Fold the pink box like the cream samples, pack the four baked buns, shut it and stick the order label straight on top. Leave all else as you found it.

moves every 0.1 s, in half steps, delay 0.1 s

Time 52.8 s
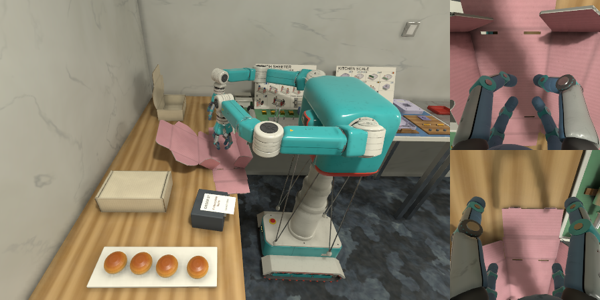C535 R493646545497600500579502438126t500427623i572500623m500573623r428500623e554600585 L501649473498600500439499421035t500525623i524500623m500476623r476500623e539598411

R457530496 L489554522501500498500
R456532493 L488570519
R454532493 L492564512
R458530494 L497548503500500500500
R474516495 L500536500
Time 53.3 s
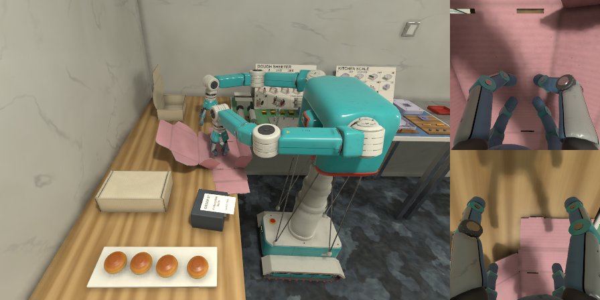C535 R481655544497600500579502438126t500427623i572500623m500573623r428500623e549604573 L498664477500600500438500421035t500525623i524500623m500476623r476500623e540606419

L502528501
L502528501
hold
Lt500496499i494500499m500506499r506500499
Lt500491497i488500496m500513496r513500495
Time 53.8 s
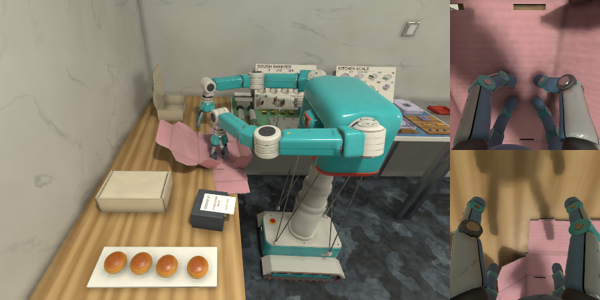C535 R480656543496600500579503438126t500427623i572500623m500573623r428500623e548604572 L498666477499600499439499421035t500524622i524500622m500476622r476500622e541607419

Lt500487495i481500492m500519492r519500492
Lt500489496i486500494m500514494r515500494
R498498501 Lt500494499i494500498m500506498r505500498
R496498501 L510516507t500513508i515500507m500485507r484500507
Lt500517509m500484507r483500507
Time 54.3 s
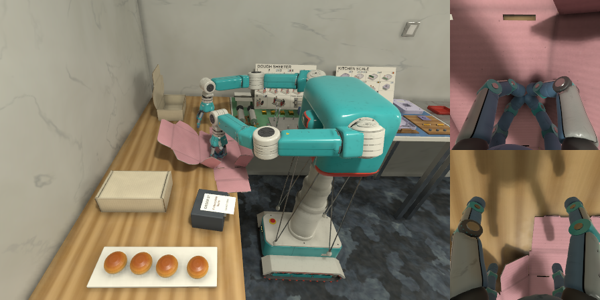C535 R479657544497600500579503438126t500427623i572500623m500573623r428500623e548604571 L497667477498600499439498421007t500512616i509500616m500492616r492500616e541607419

Lt500519509i517500507m500482507r483500507
Lt500519507i516500505m500484505r485500505
L498500499500500500500t500519507i516500505m500484505r485500505
Lt500520507i516500505m500485505r485500505
Lt500516504i512500503m500489503r489500503
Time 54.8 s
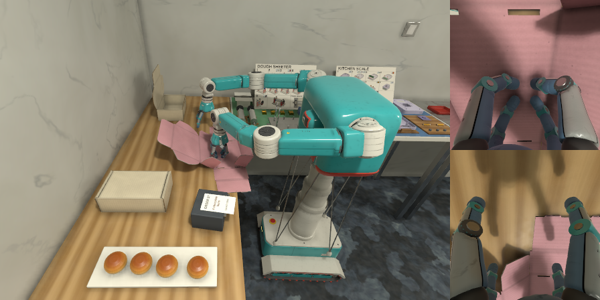C535 R479657543497600500579503438126t500427623i572500623m500573623r428500623e548604571 L497666478498600499438498421038t500525624i525500623m500474623r474500624e541606420

Lr497500501
Li505500501r500500499
L502510494t500506501i503500501m500497501r502500499
R502500501 L505506491501500496500t500504501i501500501m500499501r504500499
L508508488502500494500t500503501i500500501r504500499
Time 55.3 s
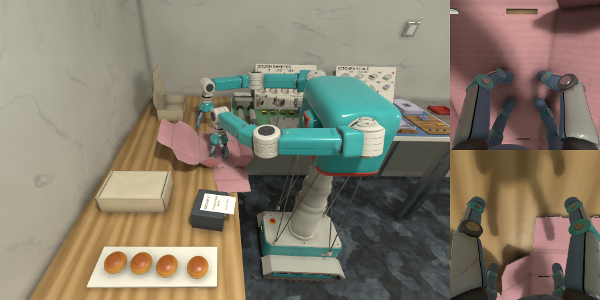C535 R479657544496600500579503438126t500427623i572500623m500573623r428500623e548604571 L497665478499600500438499421048t500531625i530500624m500470625r471500624e540606419

R502500499 L509520490t500501500i499500500m500501500r504500499
L508528494t500500499i498500500m500503499
L506530495t500499500i497500500m500504499
Lt500497500i496500500m500505499
Lt500496500i496500500m500506499
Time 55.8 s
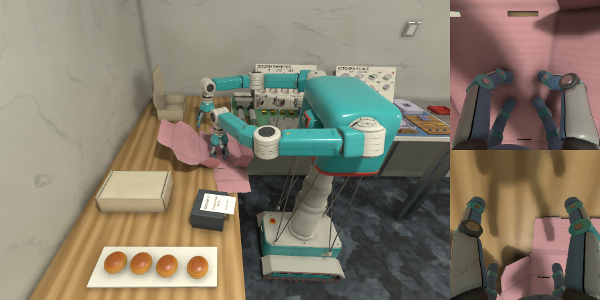C535 R479657543496600500579503438126t500427623i572500623m500573623r428500623e548604571 L498665477500600500438500422048t500531624i529500624m500470624r475500623e540607419

Lt500495500i495500500m500507499
R496504499 Lt500494499i494500500
R492522500 Lt500493499i494500500
R489538495 L505528497t500492499i493500500m500500499
R492532483 Lt500492499m500499500
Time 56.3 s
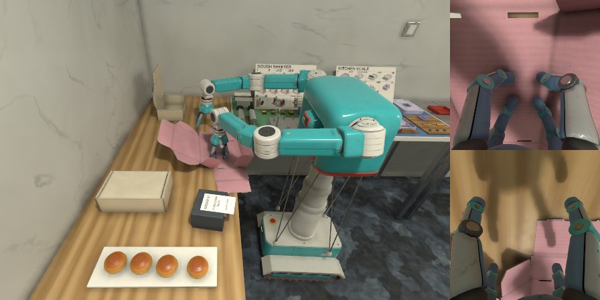C535 R478662543497600500579503438126t500427623i572500623m500573623r428500623e548606569 L498666477499600499438499421039t500529624i527500623m500477623r475500623e540607419

R496518470 Lt500491499i493500499r501500500
R501506461
R509500461 Lt500491498i494500499
R529498479
R544500498 Lt500491498i501500500
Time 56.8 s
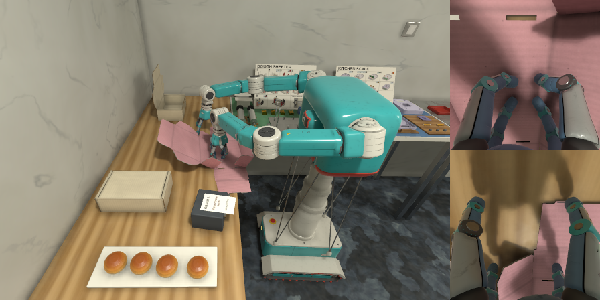C535 R480664535496600500579503438126t500427623i572500623m500573623r426500623e547608567 L498666476499600499438498421038t500526623i520500622m500475623r476500623e540607418

R532500505 Li504500501
Rr504500502 Lm500501501
Rr504500502 Li505500501
R498500499500500500500r504500502 L498500499500500500500t500498500
Lt500500501i506500502m500500502r499500502
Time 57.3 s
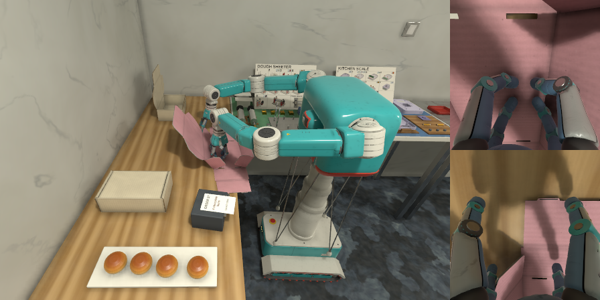C535 R484664535496600499578503438126t500427623i572500623m500573623r427500623e549609572 L498666477499600500438500421029t500518622i522500622m500476622r477500622e540607418

R500498500 L498500499t500504501
Rr502500501 Lt500506501r499500501
Li502500501m500499501
L502504499m500498501r498500500
R502500501 L506512500
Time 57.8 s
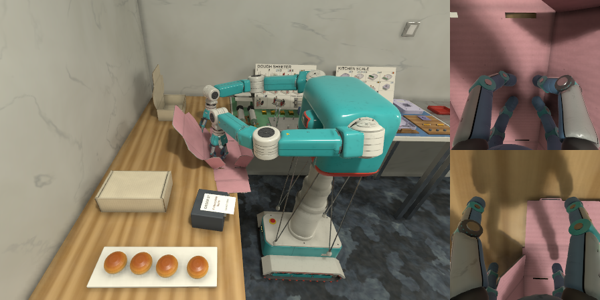C535 R484664535496600499578503438126t500427623i572500623m500573623r428500624e549609572 L497666477499600500438500421034t500524623i525500623m500477623r476500623e540607418

R506502502501498498500r501500500 L512524503499500498500
R524502503 L512526503
R546502505 Lm500497501
R559500505r501500500 Lm500496501
R560500501r501500500 Lr498500501
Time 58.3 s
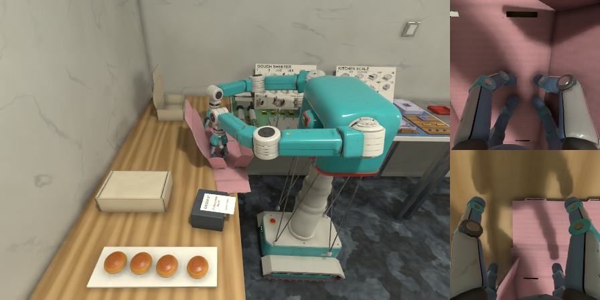C535 R492664536496600499578502438126t500427623i572500623m500573623r428500623e553610579 L497666477499600500438499421034t500525623i524500622m500478623r476500623e540607419

R551500490 Lm500495502
R539498480
R524498467r499500501 Li503500502
R512500458r499500500 Lm500494502
R504498449 Lt500499501
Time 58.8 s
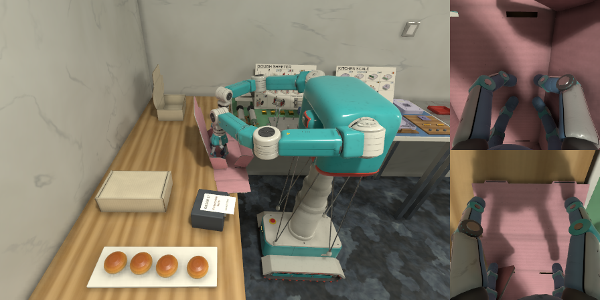C535 R501664530496600499578502438126t500427623i572500623m500573623r428500624e554612582 L498666477499600499438499421034t500525623i524500622m500477622r476500623e540607419

R502498449 Lm500493502
R501498448
R501500448r497500499
R500498450r495500499 Li503500502m500493502
R501498454r494500498 Li503500503m500493503
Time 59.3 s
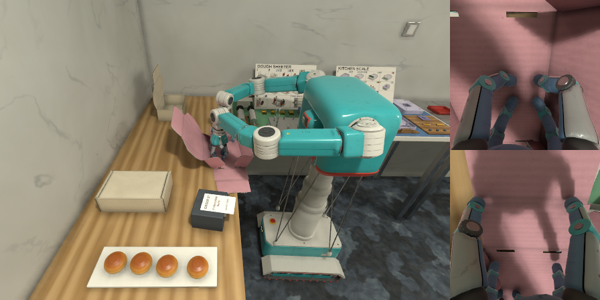C535 R502664516497600499579502438126t500427623i572500623m500573623r430500624e550613572 L498666477498600499438498421035t500525623i524500623m500477623r476500623e540607419

R500498471
R498498493r495500498 Li504500503m500492503
R494498534 Lr498500501
R492498571t500503500i497500500m500497500r500500499
R491494587t500512500i488500500m500488500r512500500 Lt500499500
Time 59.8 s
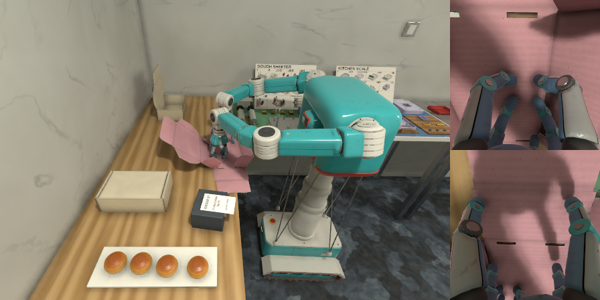C535 R501664519497600500579502438126t500428624i572500623m500572623r427500623e551613574 L498666477499600499438499421035t500524623i524500623m500476623r475500623e541607419

R491484581i488500500
R492454556t500510499i489500499m500490499r511500499 Li505500502m500492502
R492424529t500506499i489500499m500490499r510500499
R490420507501498498500t500506500i489500500m500489500r511500500 Lm500491502
R489436495501496496500t500505500i488500500m500488500r512500500e486460485 Li506500502
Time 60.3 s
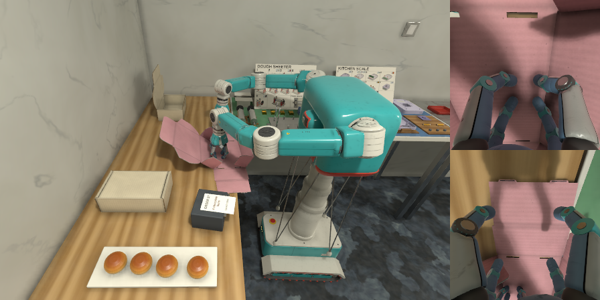C535 R499650532497600499579502439098t500443623i553500623m500554623r445500623e553606582 L498666477499600499438499421035t500524623i524500623m500476623r475500623e540607419

R487460486502492494500t500506500i487500500m500488500r512500500
R485480479500492492500t500507500i488500500m500488500r512500500
R484492477501490490500t500508500i488500500m500488500r512500500 Lm500492503
R484492477500490492500t500509500i488500500m500488500r512500500
R486492477500490492500t500509500i490500500m500489500r512500500
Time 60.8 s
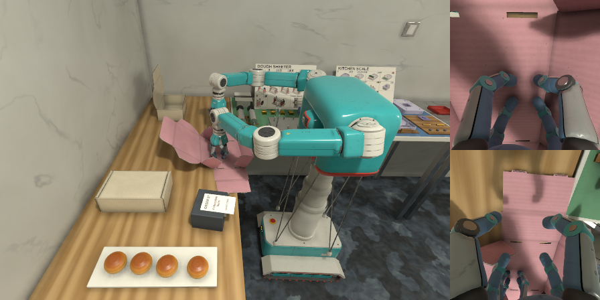C535 R496644527504600500584497445070t500454623i536500623m500537623r462500623e548601573 L498666477499600499438499421036t500524623i524500623m500475623r475500623e540607419

R486490477500490492500t500510500i495500500m500495500r505500500 Li507500503
R484492477500490492500t500512500i496500500m500495500r505500500
R484492477500490492500t500506500i499500500m500498500r502500500
R484492477498490491500t500506499i488500497m500487497r513500497
R484490477498492491500t500503500i499500500m500499500r501500500
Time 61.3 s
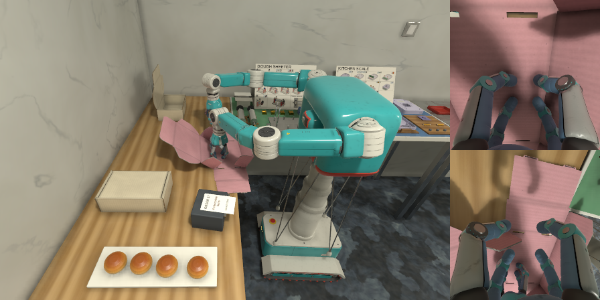C535 R492642520512599501588490453048t500466623i529500623m500528623r471500623e545598561 L498666477499600499438499421036t500524623i524500623m500475623r475500623e540607419

R484490477500492492500t500508498i491500497m500491497r509500497 Li508500503
R484492477500490492500t500503500i504500501m500505501r496500501 Lt500499500
R484492477500490492500i504500501m500504501 Lt500499499
R486490477500490492500
R492492485
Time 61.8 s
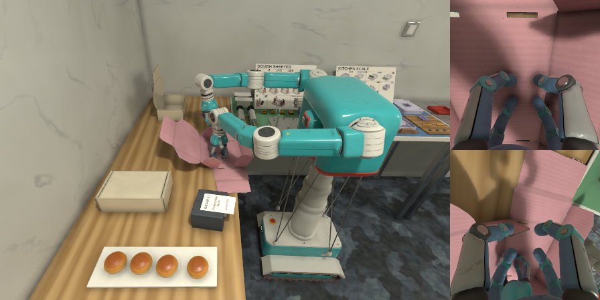C535 R488640514520598502590482461043t500471623i528500623m500528623r472500623e543594544 L498666477499600500438499421035t500524623i524500623m500475623r475500623e540607419

hold
Lt500501501i509500503
R498500501
hold
hold
